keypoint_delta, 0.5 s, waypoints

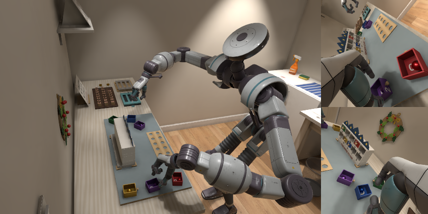R -120 757 1374, -9 99 -11, -65 -14 -74, 18, tips 24 32 133, 25 85 135, 9 55 92. L 28 838 749, -39 90 -18, 42 0 -91, 36, tips 22 -19 153, 21 -97 155, 9 -54 93. Base. Camera 909, 3 51 86, 100 -5 0

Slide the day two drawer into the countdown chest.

R500500500497499496503500503t500500500i501500499m500500500 L489492494532501487529512485t500500500i500500500m500499499 B500500500
